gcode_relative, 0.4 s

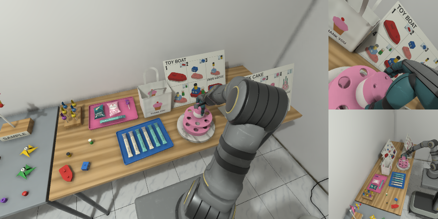R 473 -223 164, -2 -1 -100, 98 -21 -2, 63, tips 13 2 105, 18 77 105, 4 78 106. Base. Camera 14 132 775, 63 -22 -75, -33 -94 0

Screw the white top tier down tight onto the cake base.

G91 G1 X0.6 Y0.3 Z1.2 A-0.1 B-0.3 C43.0 S63.0
